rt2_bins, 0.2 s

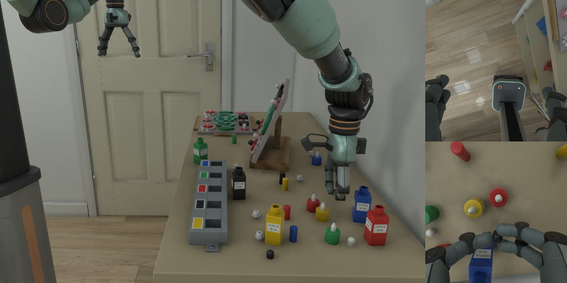R 251 -601 42, 0 -1 -100, 96 27 0, 4, tips 0 -13 129, 12 9 130, -12 9 130. L 579 187 287, 0 0 -100, 0 -100 0, 126, tips 0 75 145, 12 -74 147, -12 -74 147. Base. Camera -510 -636 420, 87 37 -33, 39 -92 0

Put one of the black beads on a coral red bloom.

0 123 157 144 127 128 141 255 128 128 128 128 126 128 128 127 128 128 128 128 128 128 128 0 128 128 128 128 128 128 128 128 128 128 128 128
